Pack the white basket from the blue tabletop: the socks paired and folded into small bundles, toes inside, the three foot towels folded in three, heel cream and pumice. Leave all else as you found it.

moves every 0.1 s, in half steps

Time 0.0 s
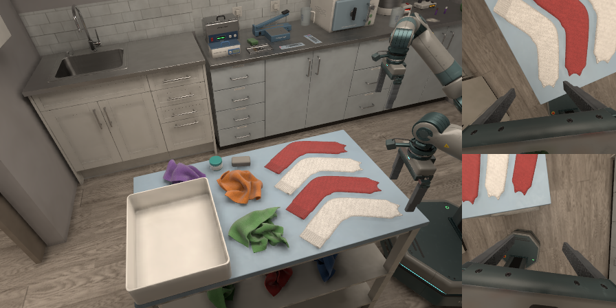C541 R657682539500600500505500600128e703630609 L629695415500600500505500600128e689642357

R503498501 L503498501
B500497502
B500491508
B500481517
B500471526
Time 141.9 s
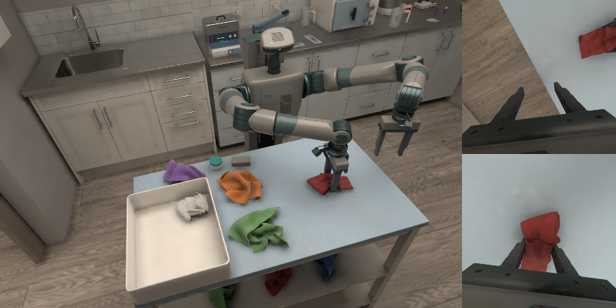C541 R585729458500600500488500599057e504657485 L647710480500600500400500508080e683655556

R498498501500500500500
R499498503500500500497
hold
R497498503500500500497
hold
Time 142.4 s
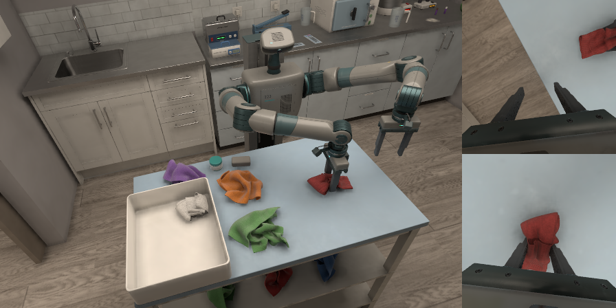C541 R585729458500600500488500599051e504657485 L647710480500600500400500508080e683655556

R498498501500500500497
hold
R498498501500500500497
hold
R497498503500500500497
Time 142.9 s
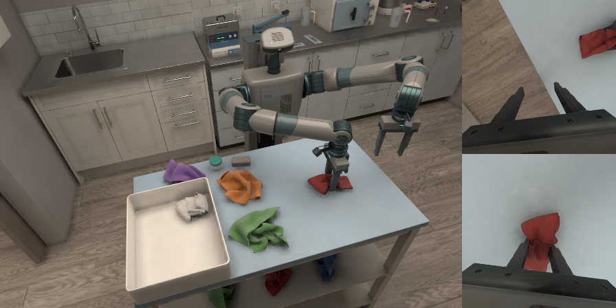C541 R586729458500600500488500599043e505657485 L647710480500600500400500508080e683655556

hold
R498498501499500498497
R498498501
R498500501500500500497
hold
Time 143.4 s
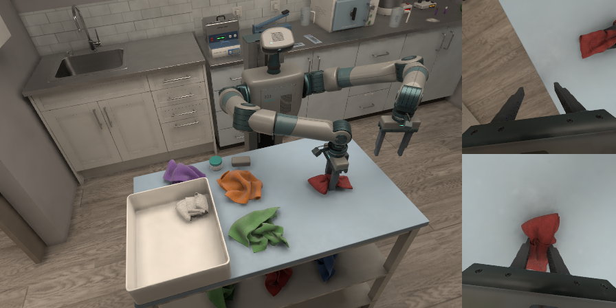C541 R585729458500600500488500599038e504657485 L647710480500600500400500508080e683655556

R499500503500500500497
hold
R496498501500500500497
hold
R498498501500500500497
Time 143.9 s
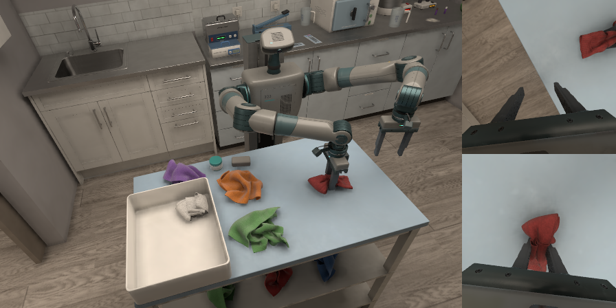C541 R585729458500600500488500599031e504657485 L647710480500600500400500508080e683655556

hold
R499498503500500500497
hold
R498498501500500500497
hold
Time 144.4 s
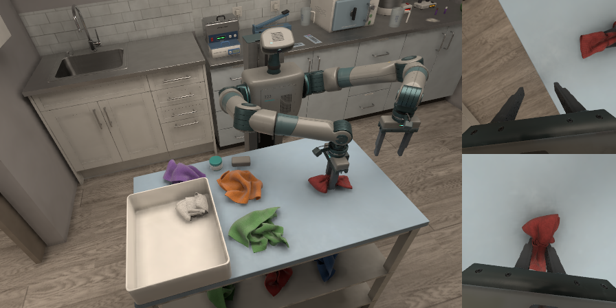C541 R586729458500600500488499599028e505657485 L647710480500600500400500508080e683655556

R496498501499500498497
hold
R496498501499500498497
hold
hold
R499500503
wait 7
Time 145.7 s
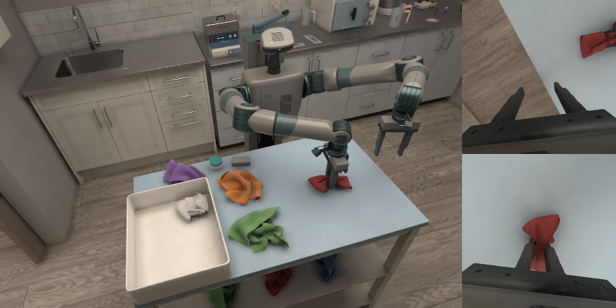C541 R585729458500600500488500599025e504657484 L647710480500600500400500508080e683655556

R496480501
R496462499
R494446500498500501500
R489442499499500503497
R487442498
